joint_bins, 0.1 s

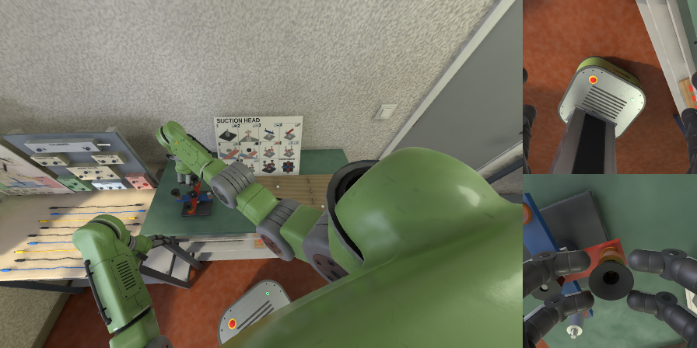R joints -13 39 42 15 140 118 -157, 652 -65 108, 0 0 -100, 64 -77 0, 26, tips 18 -21 131, 18 21 130, -18 21 130, -18 -21 131. L joints -1 -30 72 70 121 146 -119, 435 191 70, 0 0 -100, 48 -88 0, 126, tips 18 74 147, 18 -74 147, -18 -74 147, -18 74 147. Torso joints 751. Base. Head -35 52. Camera 96 -43 742, 51 -36 -79, -57 -82 0

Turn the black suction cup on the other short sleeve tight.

128 128 128 128 128 128 128 42 128 130 128 128 126 128 128 125 128 128 130 128 128 128 128 128 128 128 128 255 128 128 128 128 128 128 128 128 128 128 128 128 128 128 128 128 128 128
